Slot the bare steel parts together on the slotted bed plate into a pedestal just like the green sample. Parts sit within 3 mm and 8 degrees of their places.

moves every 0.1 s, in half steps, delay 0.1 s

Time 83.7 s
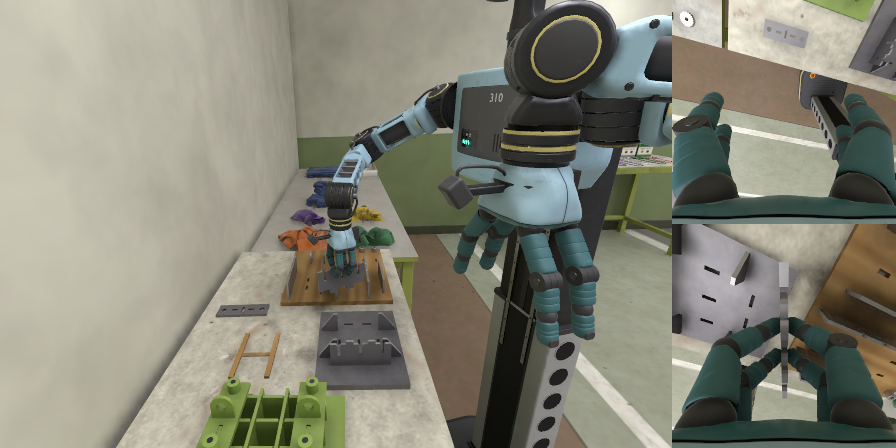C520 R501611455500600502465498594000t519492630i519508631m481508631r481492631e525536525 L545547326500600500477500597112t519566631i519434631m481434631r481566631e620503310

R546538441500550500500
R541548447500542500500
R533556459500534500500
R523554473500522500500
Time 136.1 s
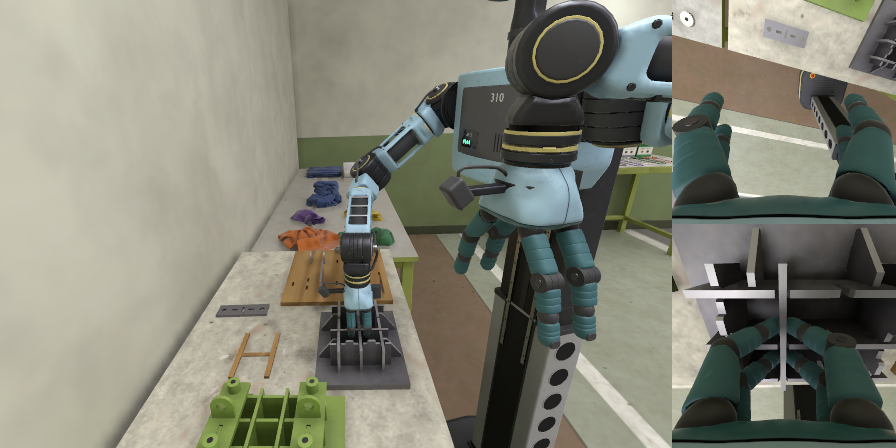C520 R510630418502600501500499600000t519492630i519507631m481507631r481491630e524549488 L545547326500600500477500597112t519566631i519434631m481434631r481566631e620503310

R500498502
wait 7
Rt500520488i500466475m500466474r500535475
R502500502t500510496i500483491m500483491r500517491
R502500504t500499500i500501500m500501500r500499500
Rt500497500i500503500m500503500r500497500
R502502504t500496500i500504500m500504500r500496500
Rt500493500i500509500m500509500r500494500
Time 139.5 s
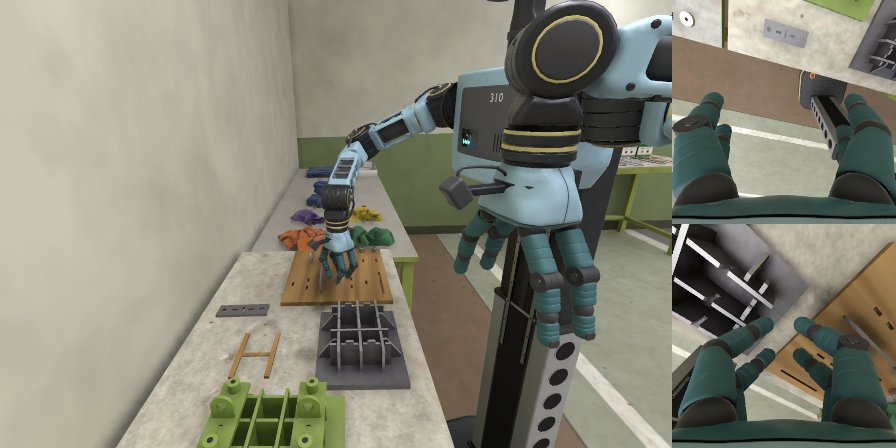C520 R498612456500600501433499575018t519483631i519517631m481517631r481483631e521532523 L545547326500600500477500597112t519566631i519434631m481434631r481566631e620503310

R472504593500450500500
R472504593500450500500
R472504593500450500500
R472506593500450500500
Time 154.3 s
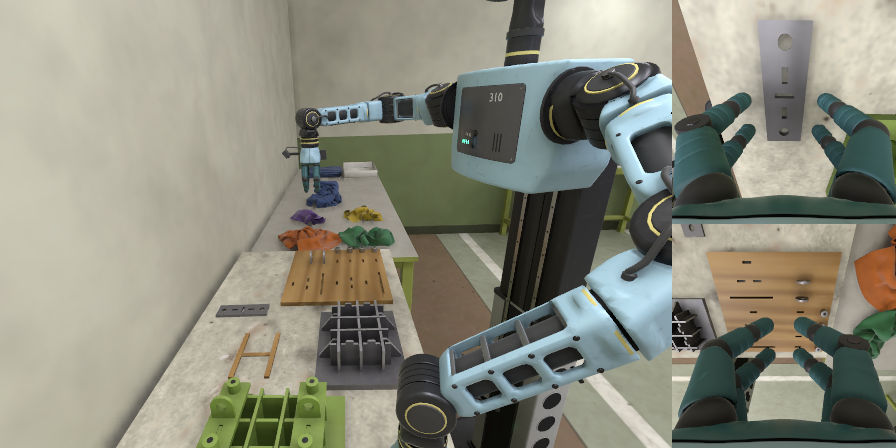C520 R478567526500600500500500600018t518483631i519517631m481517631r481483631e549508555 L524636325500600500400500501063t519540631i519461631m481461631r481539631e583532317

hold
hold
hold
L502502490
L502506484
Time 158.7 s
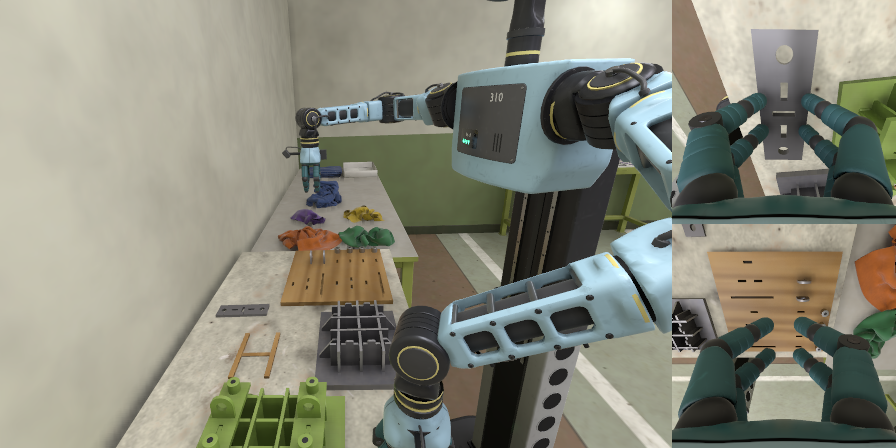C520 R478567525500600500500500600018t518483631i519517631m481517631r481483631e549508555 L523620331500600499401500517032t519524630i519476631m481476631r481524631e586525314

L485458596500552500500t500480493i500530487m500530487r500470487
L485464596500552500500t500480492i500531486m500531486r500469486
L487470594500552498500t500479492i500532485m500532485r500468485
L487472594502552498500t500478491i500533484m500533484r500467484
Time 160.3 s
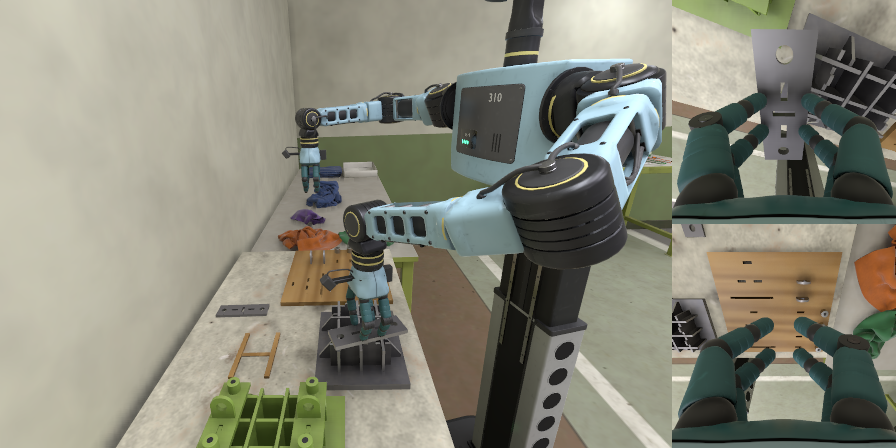C520 R478567525500600500500500600018t518483631i519517631m481517631r481483631e549508555 L513605390500600499473500596032t519524630i519476631m481476631r481524631e557527332

L490546576500542500500
L493564554502530500500
L497568532502518502500
L500562512
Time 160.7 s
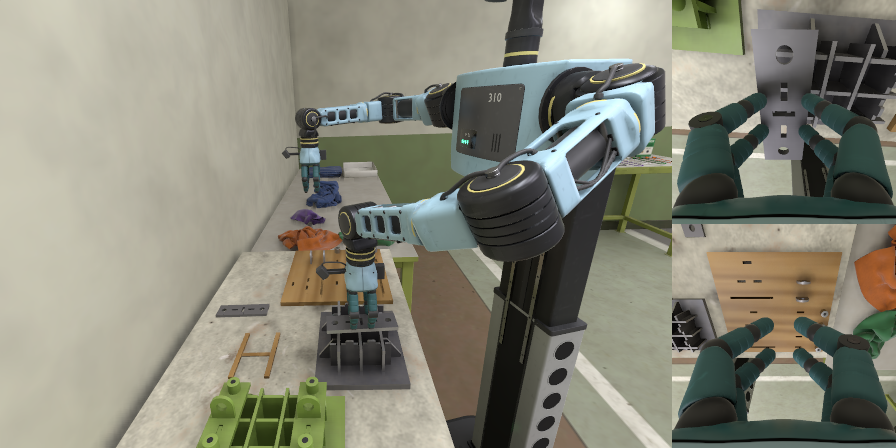C520 R478567526500600500500500600018t518483631i519517631m481517631r481483631e549508555 L510611403500600499497501600032t519524630i519476631m481476631r481524631e550531343

L502544502
hold
hold
L504500498500500500500
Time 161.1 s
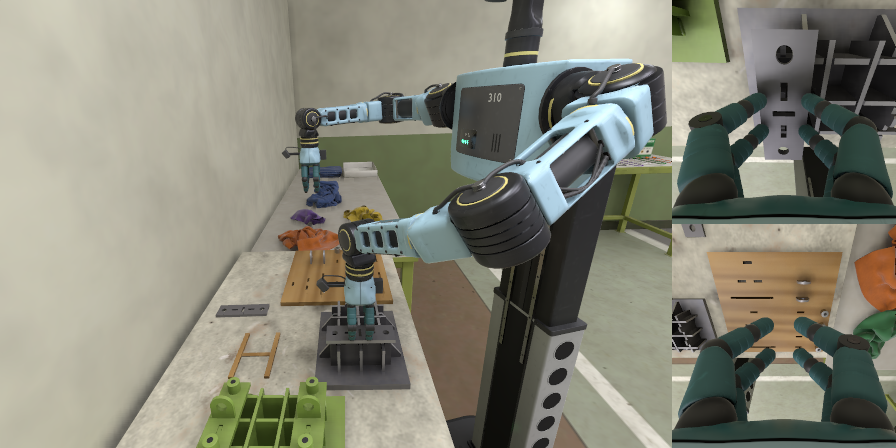C520 R478567525500600500500500600018t518483631i519517631m481517631r481483631e549508555 L510620405500600500501500600032t519524630i519476631m481476631r481524631e550535346

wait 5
L502496498
hold
hold
hold
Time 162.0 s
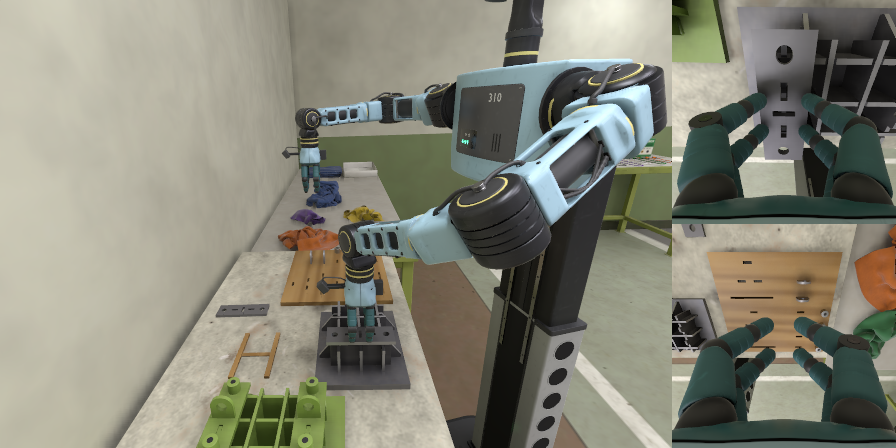C520 R478567525500600500500500600018t518483631i519517631m481517631r481483631e549508555 L510620405500600500501500600032t519524630i519476631m481476631r481524631e550535346

L504498496
L504502496
L504506496
L502508498
L502508500
L502510500
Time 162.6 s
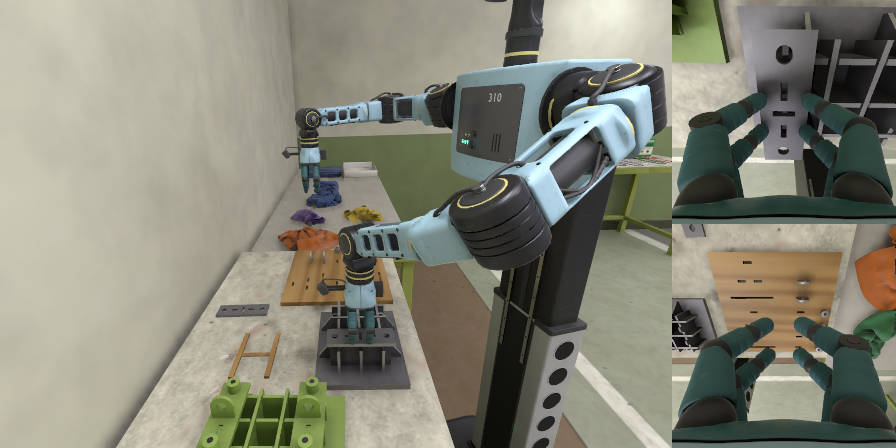C520 R478567525500600500500500600018t518483631i519517631m481517631r481483631e549508555 L510621405500600500501500600032t519524630i519476631m481476631r481524631e550536346

L504510500
L504510498500500500500
L504508498
L502506498
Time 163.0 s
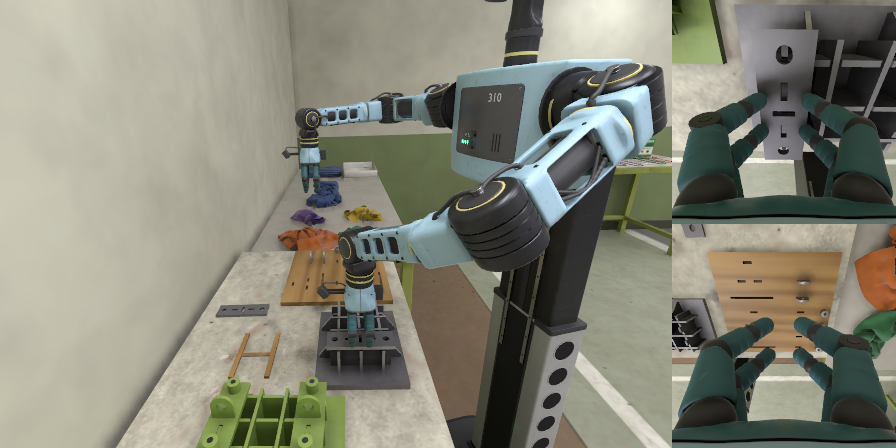C520 R478567525500600500500500600018t518483631i519517631m481517631r481483631e549508555 L510623405500600500501500600032t519524630i519476631m481476631r481524631e550537347

hold
hold
hold
L504500498i500535483r500465483
Lt500485495i500525490m500525490r500475490
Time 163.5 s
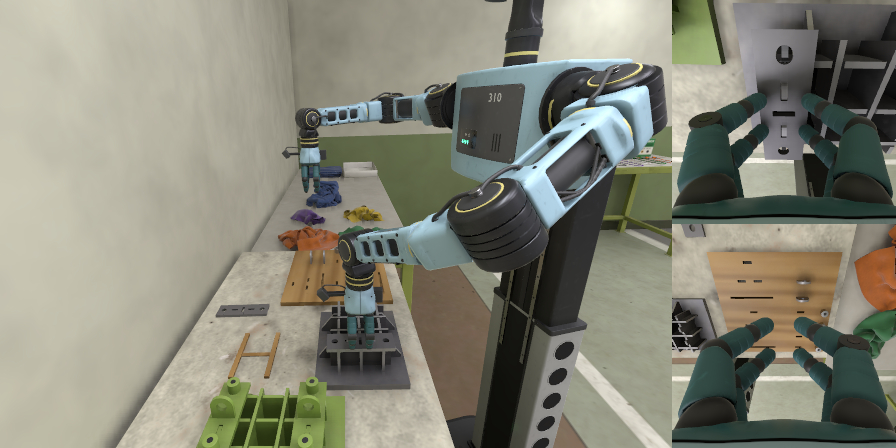C520 R478567525500600500500500600018t518483631i519517631m481517631r481483631e549508555 L510625405500600500501500600032t519524630i519476631m481476631r481524631e550537348

Lt500502500i500503499m500503499r500497499
Lt500514500i500487500m500487500r500513500
Lt500516500i500484500m500484500r500516500
Lt500515500i500483500m500483500r500519500
L502500500t500506500i500491500m500491500r500511500
Li500497500m500497500r500503500
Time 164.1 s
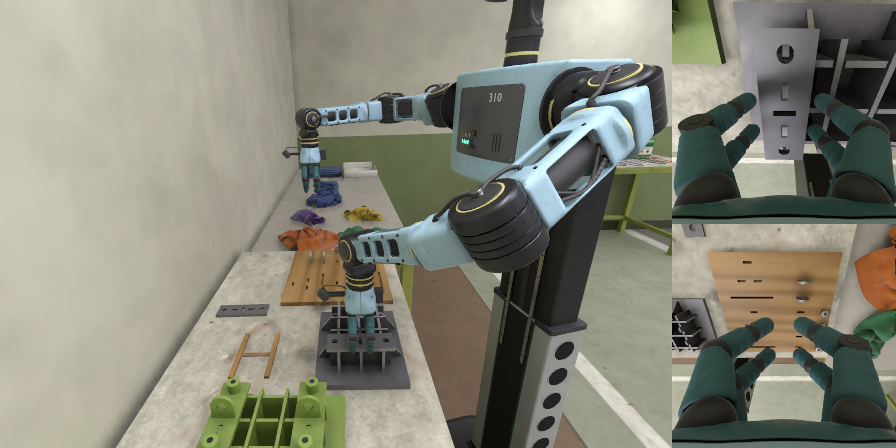C520 R478567525500600500500500600018t518483631i519517631m481517631r481483631e549508555 L510625404500600500501500600059t519538630i519463631m481463631r481537631e551537348

hold
Lr500498500
Lt500499500
hold
L502496496
L500480492
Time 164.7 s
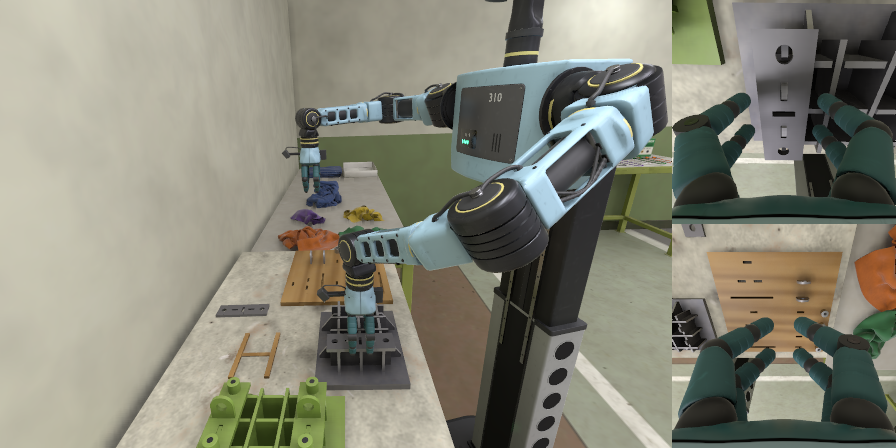C520 R478567525500600500500500600018t518483631i519517631m481517631r481483631e549508555 L510625405500600500501500600063t519540631i519460631m481460631r481540631e550538348

L496460484
L489438466
L483424446
L476416425
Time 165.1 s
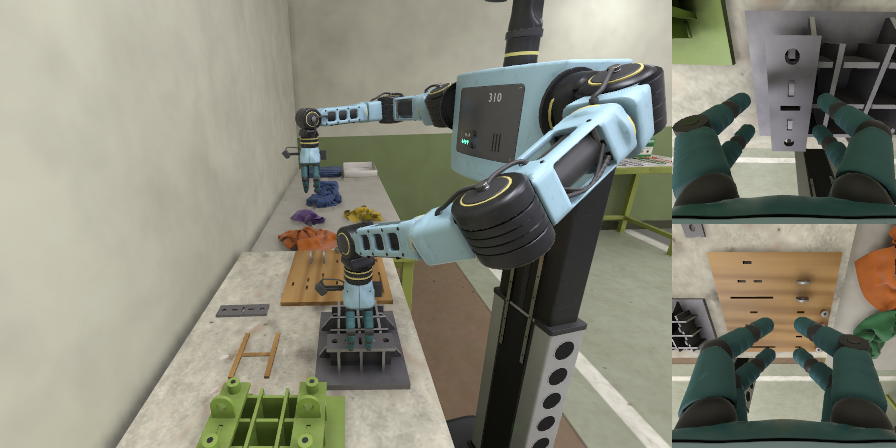C520 R478567526500600500500500600018t518483631i519517631m481517631r481483631e549508555 L509618402500600500501500600063t519539631i519460631m481460631r481540631e551535345

L473414407
L473414395
L477418387
L485420382
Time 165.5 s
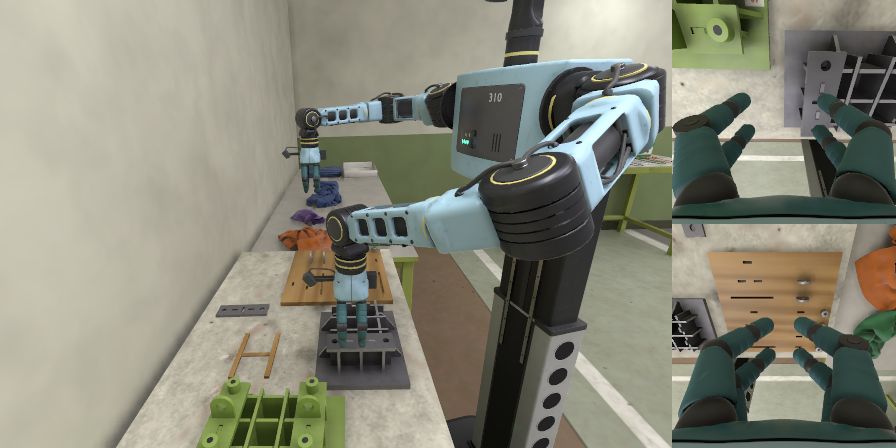C520 R478567525500600500500500600018t518483631i519517631m481517631r481483631e549508555 L504605388500600500501500600063t519539631i519460631m481460631r481540631e554527335

L493424378
L501424378
L511426378
L521426379
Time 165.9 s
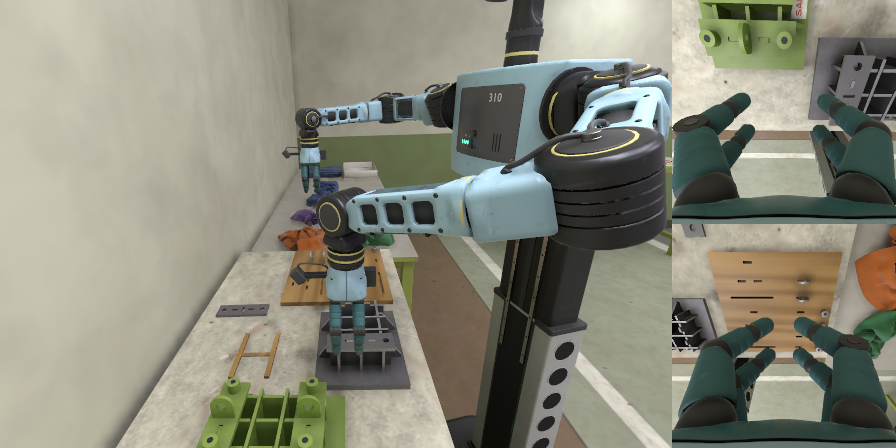C520 R478567525500600500500500600018t518483631i519517631m481517631r481483631e549508555 L503593369500600500501500600063t519539631i519460631m481460631r481540631e561520325

L529426381
L539426383
L547426387
L557426390
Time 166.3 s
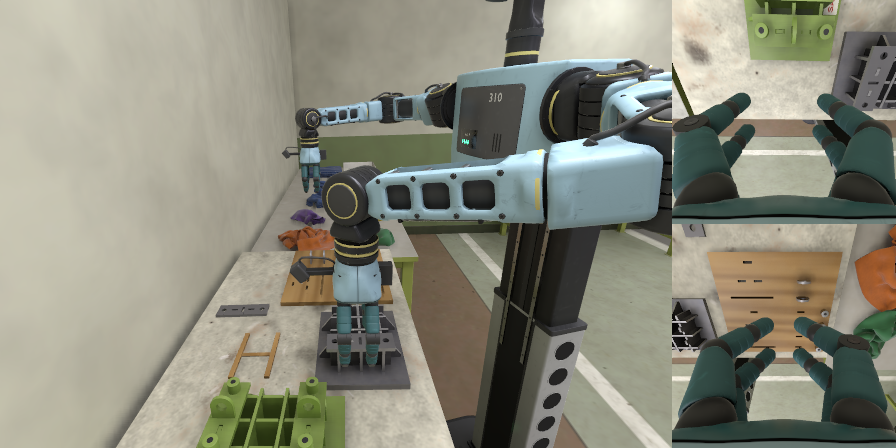C520 R478567525500600500500500600018t518483631i519517631m481517631r481483631e549508555 L507581350499600500501500600063t519539631i519460631m481460631r481540631e573514316

L563428394
L569434402
L570442410
L568456422
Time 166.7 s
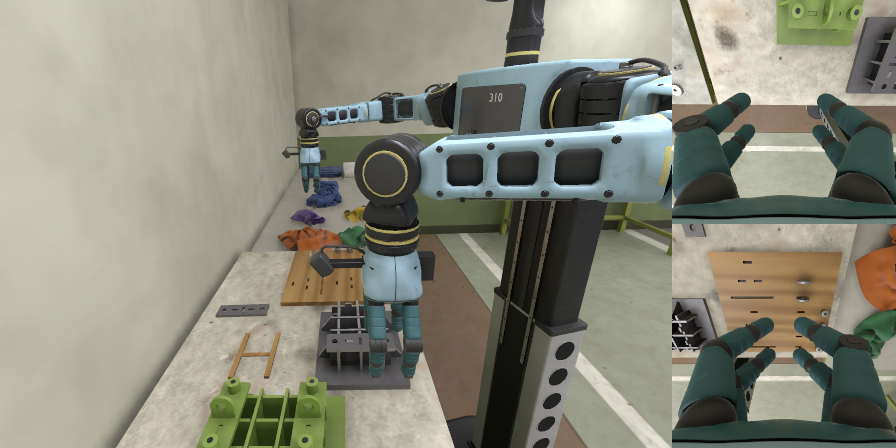C520 R478567525500600500500500600018t518483631i519517631m481517631r481483631e549508555 L516570334499600500501500600063t519539631i519460631m481460631r481540631e587509310

L560472434
L547492455
L531506469
L518510484
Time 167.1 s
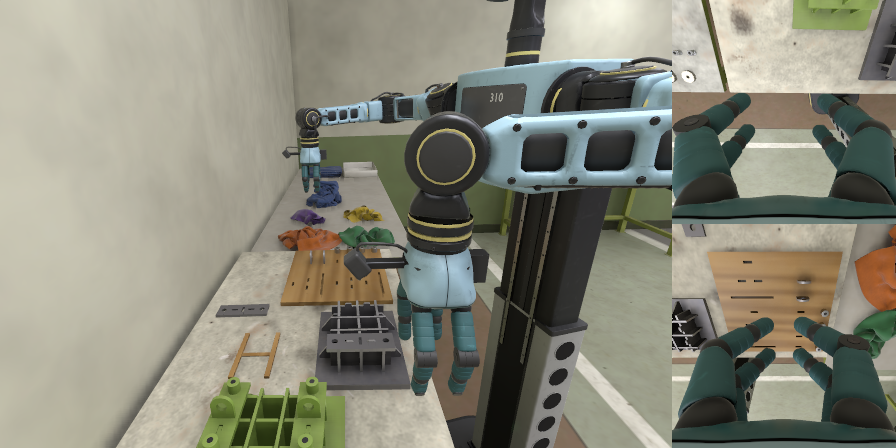C520 R478567525500600500500500600018t518483631i519517631m481517631r481483631e549508555 L525566324500600500501500600063t519539631i519460631m481460631r481540631e599507308

hold
hold
hold
hold
hold
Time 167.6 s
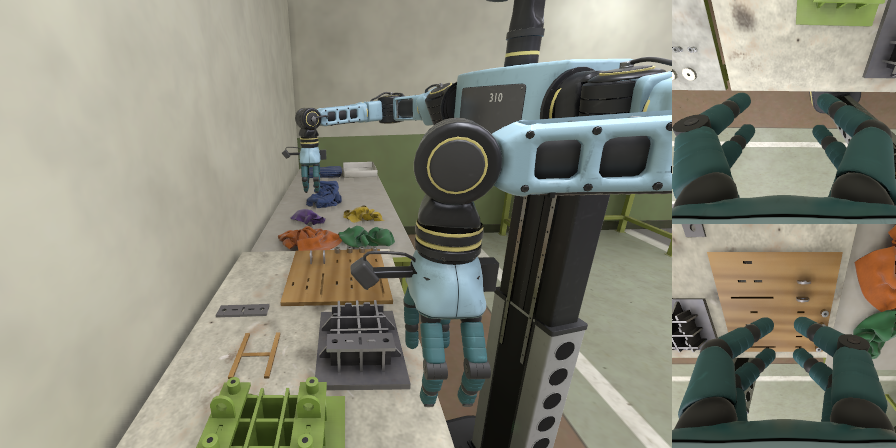C520 R478567525500600500500500600018t518483631i519517631m481517631r481483631e549508555 L526567322500600500501500600063t519539631i519460631m481460631r481540631e601507308

hold
L502500504
hold
hold
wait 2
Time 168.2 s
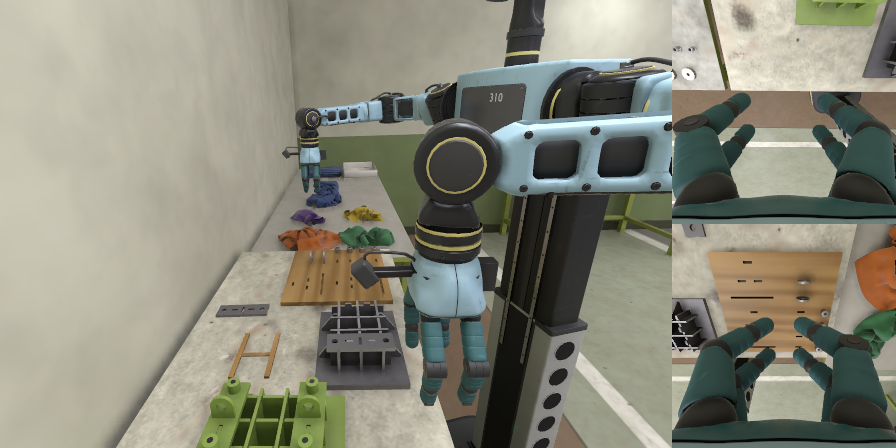C520 R478567525500600500500500600018t518483631i519517631m481517631r481483631e549508555 L526567322500600500501500600063t519539631i519460631m481460631r481540631e601507308

B500498503
B502491513
B504482528
B506473543
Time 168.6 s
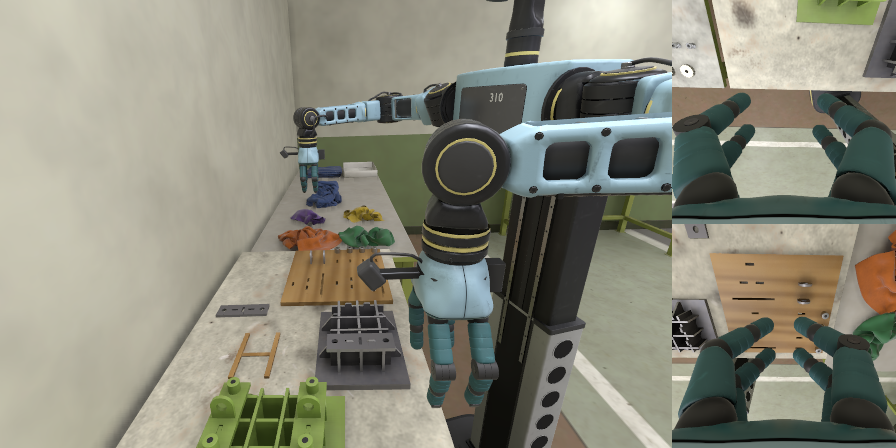C520 R475566523499600500498500600018t518483631i519517631m481517631r481483631e547508555 L528567322500600500499500600063t519539631i519460631m481460631r481540631e603507310

B508465555
B511459564
B512455571
B512453574
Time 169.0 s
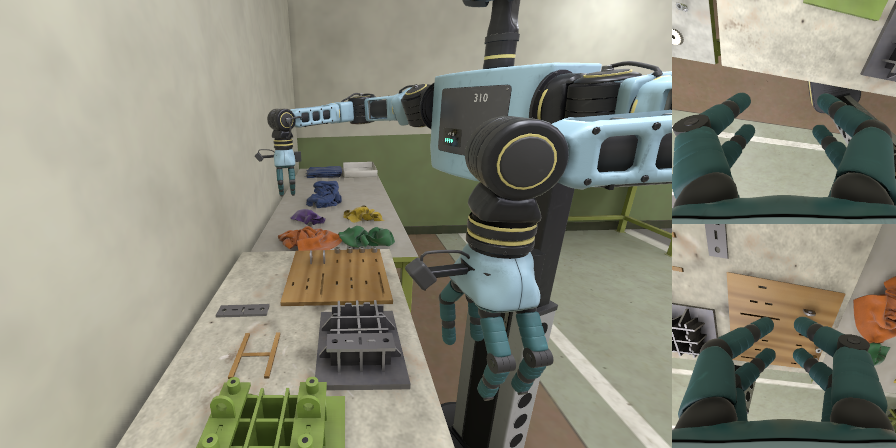C520 R455567515500600500481500598018t518483631i519517631m481517631r481483631e523508557 L541567325500600500482500598063t519539631i519460631m481460631r481540631e615507323

B512454574
B512456570
B510460564
B508466554
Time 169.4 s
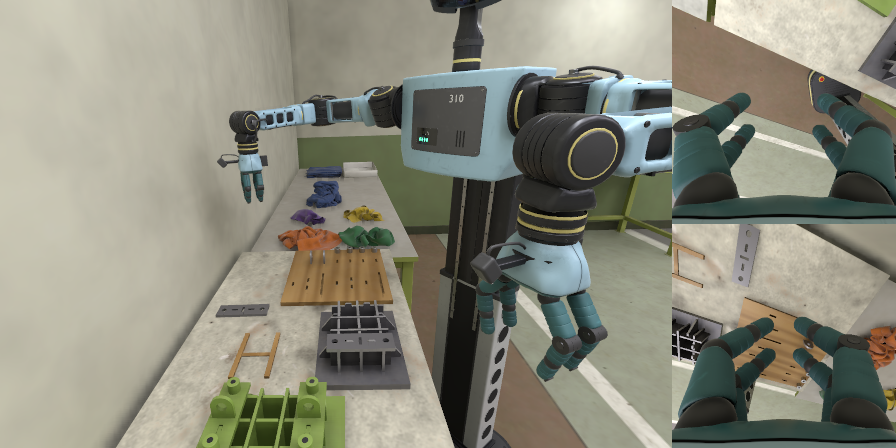C520 R432567498500600500461500592018t518483631i519517631m481517631r481483631e489508554 L556567331500600500461500592063t519539631i519460631m481460631r481540631e630507345

B506474542
B504483527
B502492512
hold
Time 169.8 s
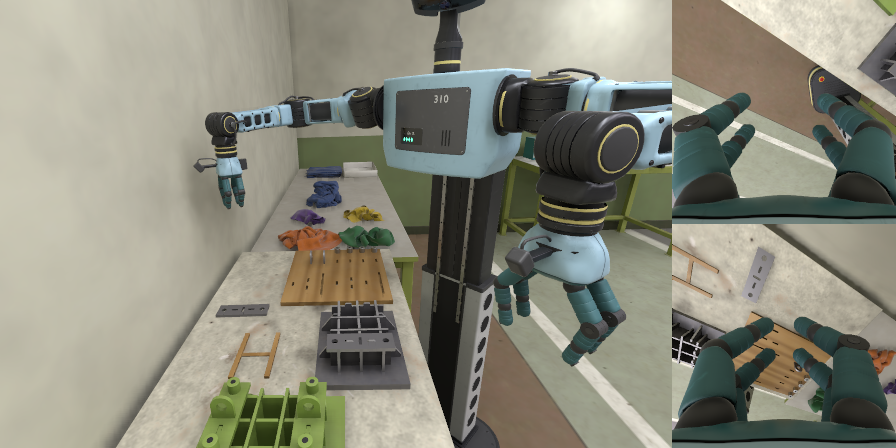C520 R421567488500600500451500587018t518483631i519517631m481517631r481483631e470508548 L563567335500600500452501588063t519539631i519460631m481460631r481540631e636507359

hold
hold
L500498502
hold
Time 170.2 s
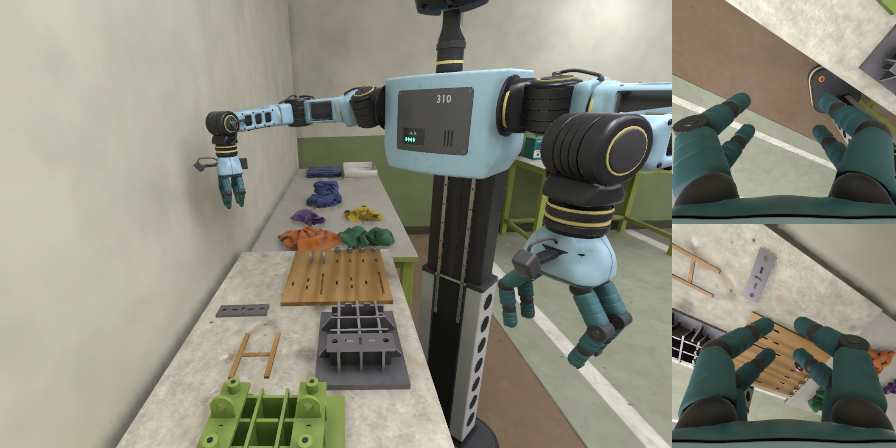C520 R422567487500600500451500587018t518483631i519517631m481517631r481483631e469508548 L564567334500600500452500588063t519539631i519460631m481460631r481540631e636507360

hold
hold
hold
hold
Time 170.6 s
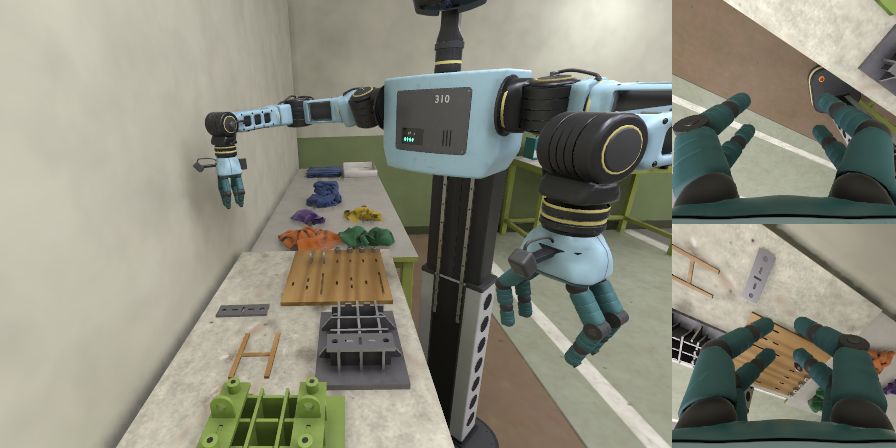C520 R422567487500600500451500587018t518483631i519517631m481517631r481483631e469508548 L564567335500600500452500588063t519539631i519460631m481460631r481540631e636507360

R504502492500506500500t500489500i500511500m500511500r500489500
R506512484500512500500t500478500i500522500m500522500r500478500
R507538474500518500500
R509566466500524500500
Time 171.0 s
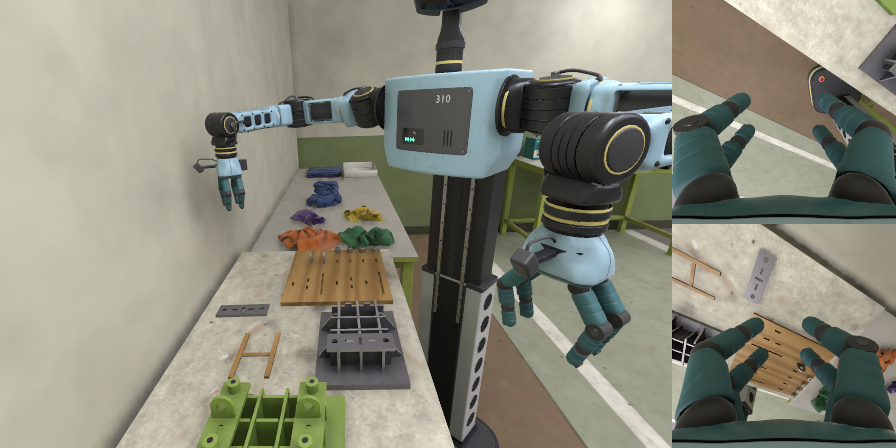C520 R422568486500600500454500589044t518469631i519530632m481530631r481471632e468508547 L564567335500600500452500588063t519539631i519460631m481460631r481540631e636507360

R509594458500528500500
R511612454500530500500
R513622454500530500500
R513626454500530502500
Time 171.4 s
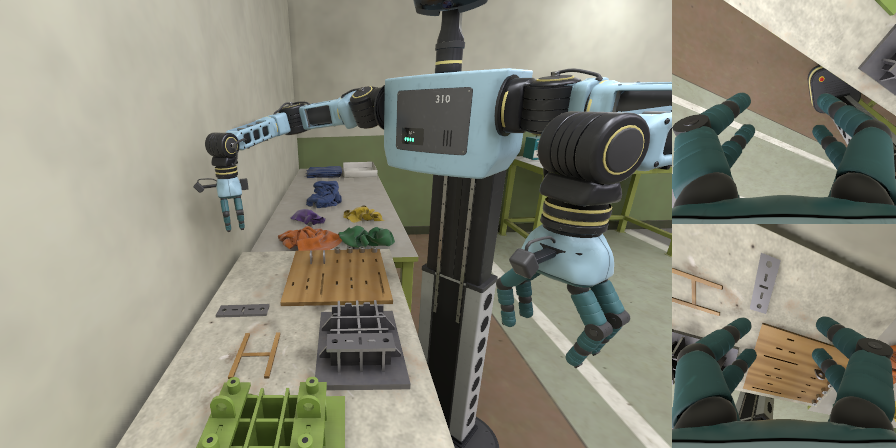C520 R423583479500600500468500595061t518461631i519539631m481539631r481461631e466513542 L564567335500600500452500588063t519539631i519460631m481460631r481540631e636507360

R513628456498530502500
R511630458498528502500
R511632462498526502500
R511632466498524502500
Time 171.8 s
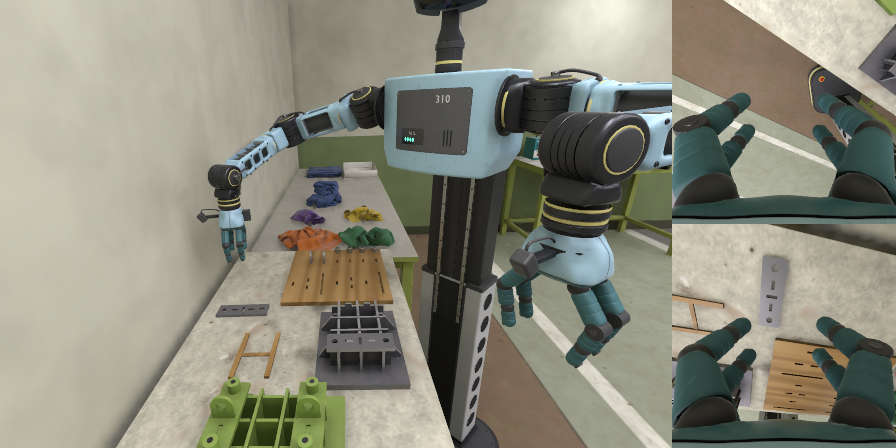C520 R424603472501600500484500599062t518461631i519539631m481539631r481461631e463521534 L564567335500600500452500588063t519539631i519460631m481460631r481540631e636507360

R509628472500520502500
R509622476500518502500
R508608484
R506590490498508502500
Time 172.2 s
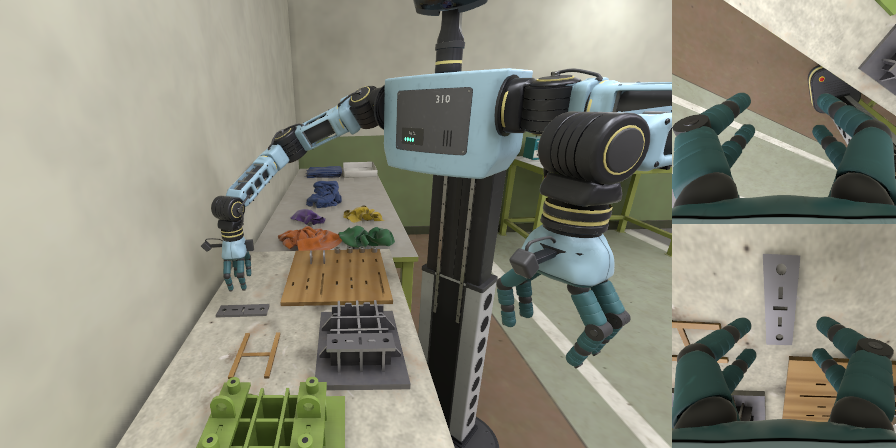C520 R425623467501600501495499600062t518461631i519539631m481539631r481461631e463531524 L564567335500600500452500588063t519539631i519460631m481460631r481540631e636507360

R504570496
R502554500
R502534502
hold
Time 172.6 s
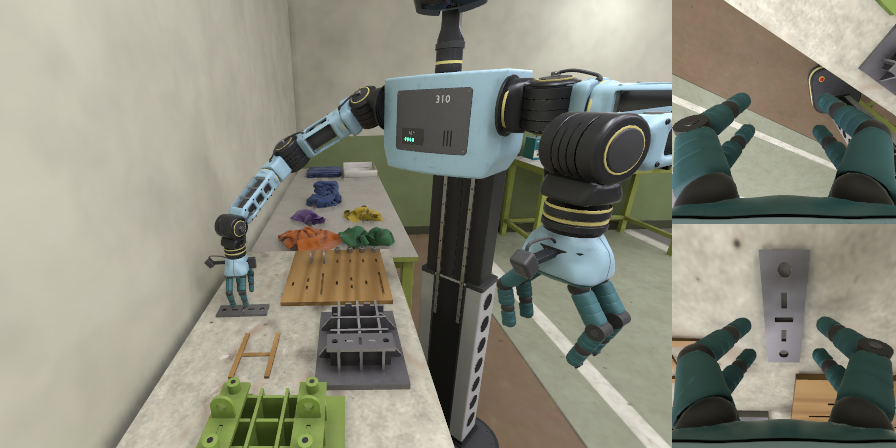C520 R426635466501600500497500600062t518461631i519539631m481539631r481461631e465538518 L564567335500600500452500588063t519539631i519460631m481460631r481540631e636507360

hold
hold
hold
R496502502500502502500
R492508502500504502500
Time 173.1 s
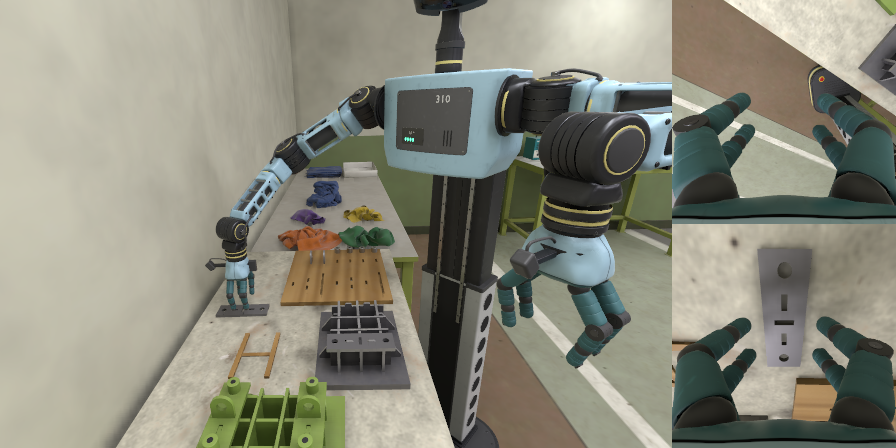C520 R426636466500600500497500600062t518461631i519539631m481539631r481461631e465539517 L564567335500600500452500588063t519539631i519460631m481460631r481540631e636507360

R492514502
R496520502
R500524502
R500526502
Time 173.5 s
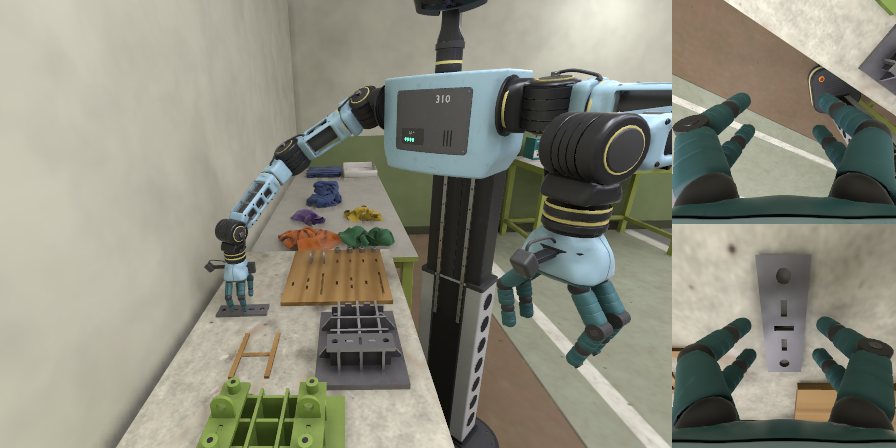C520 R425638466500600500499500600062t518461631i519539631m481539631r481461631e465540515 L564567335500600500452500588063t519539631i519460631m481460631r481540631e636507360

R502526500
R502524500
R502518500
hold
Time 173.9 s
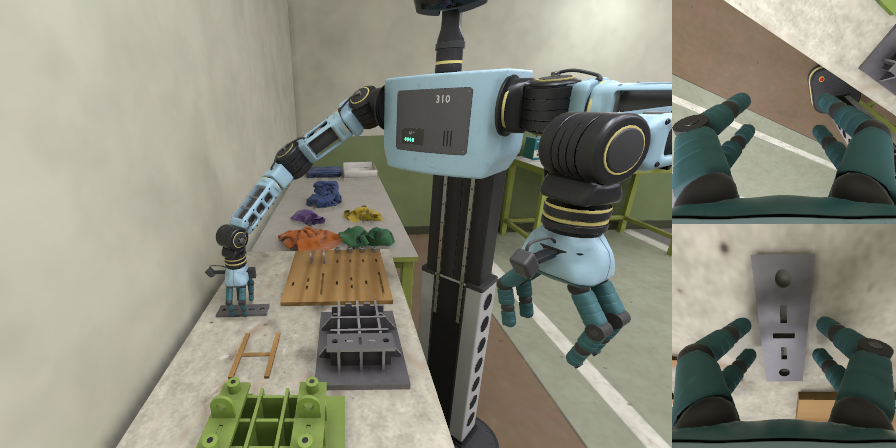C520 R425643466500600500499500600062t518461631i519539631m481539631r481461631e467542512 L564567335500600500452500588063t519539631i519460631m481460631r481540631e636507360

hold
R502500502
hold
hold
Rt500505500i500495500m500495500r500505500
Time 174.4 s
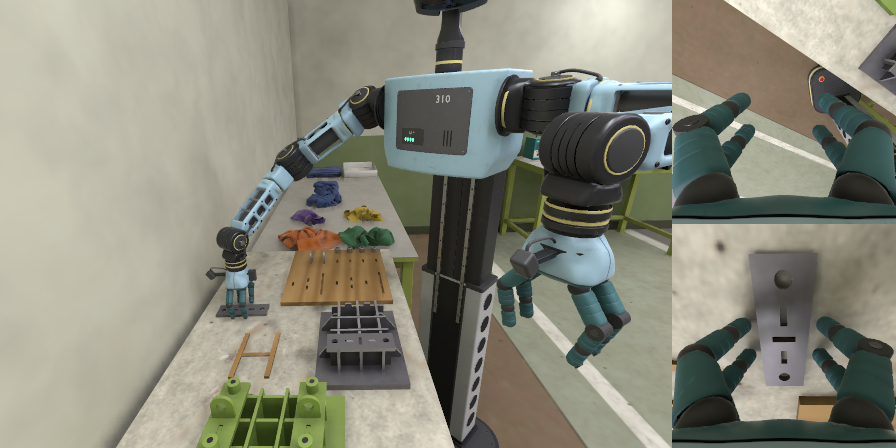C520 R425644466500600500499500600062t518461631i519539631m481539631r481461631e467543511 L564567335500600500452500588063t519539631i519460631m481460631r481540631e636507360

hold
Rt500505500i500495500m500495500
Rt500505500i500495500m500495500r500505500
Rt500505500i500495500m500495500r500505500
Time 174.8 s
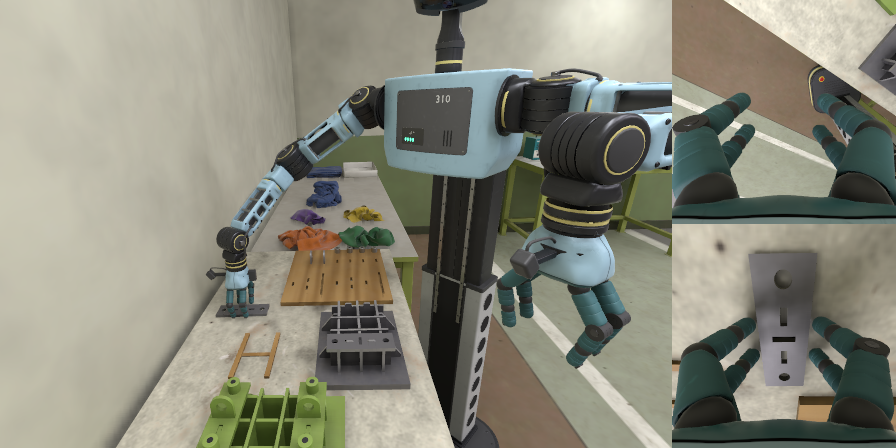C520 R425644466499600500499500600052t518466631i519535631m481535631r481465631e467543511 L564567334500600500452500588063t519539631i519460631m481460631r481540631e636507360

Rt500505500i500495500m500495500r500505500
Rt500502500i500495500m500495500r500505500
Rt500504499i500493499m500494499r500507499
Rt500505499i500491498m500492498r500509498
hold
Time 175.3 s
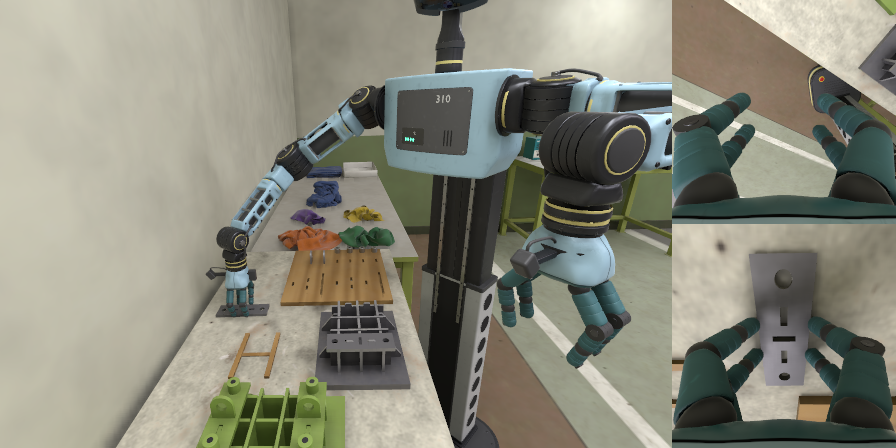C520 R425644466499600500499500600044t518470631i519530631m481530631r481470631e467543511 L564567334500600500452500588063t519539631i519460631m481460631r481540631e636507360

Rt500505500i500492499m500492499r500509499
Rt500506499i500492499m500492499r500508499
Rt500506499i500491498m500491499r500509498
Rt500506499i500490498m500490498r500510498
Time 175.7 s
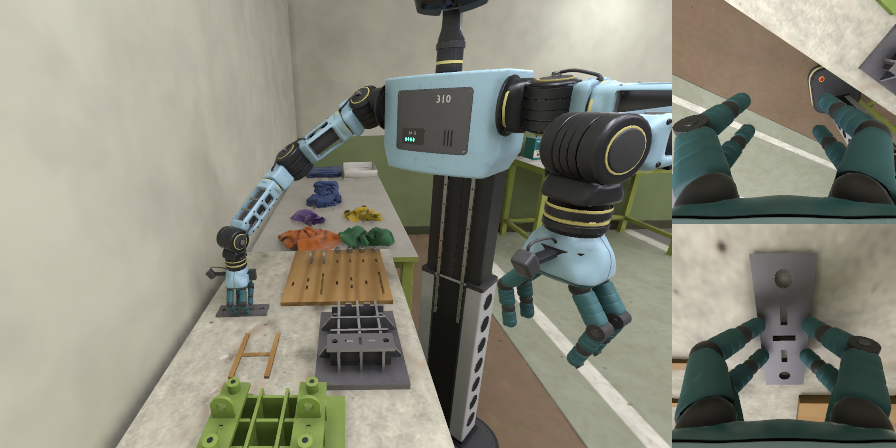C520 R425643466499600500499500600032t518476630i519524630m481525630r481476630e467543511 L564567334500600500452500588063t519539631i519460631m481460631r481540631e636507360

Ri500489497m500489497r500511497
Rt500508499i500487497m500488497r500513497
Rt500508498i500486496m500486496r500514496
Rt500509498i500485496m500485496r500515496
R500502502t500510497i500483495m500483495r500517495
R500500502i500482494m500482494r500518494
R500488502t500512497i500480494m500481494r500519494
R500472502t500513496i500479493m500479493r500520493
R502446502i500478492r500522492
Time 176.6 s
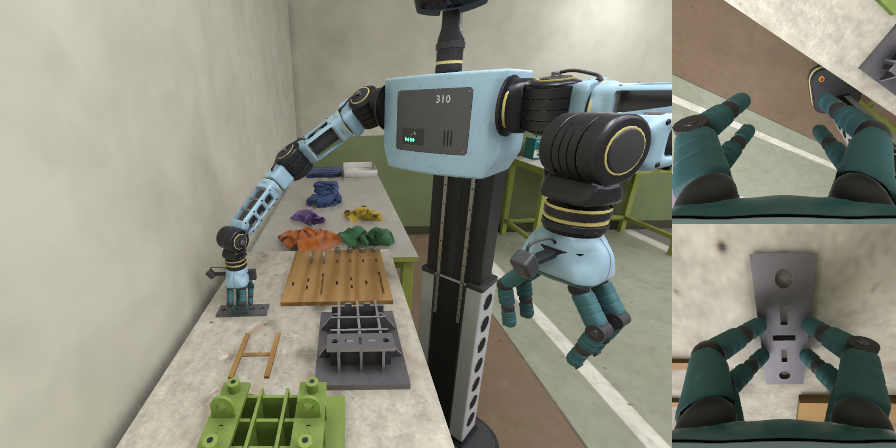C520 R425643466500600500499500600032t518476630i519524631m481525630r481476630e467543511 L564567334500600500452500588063t519539631i519460631m481460631r481540631e636507360

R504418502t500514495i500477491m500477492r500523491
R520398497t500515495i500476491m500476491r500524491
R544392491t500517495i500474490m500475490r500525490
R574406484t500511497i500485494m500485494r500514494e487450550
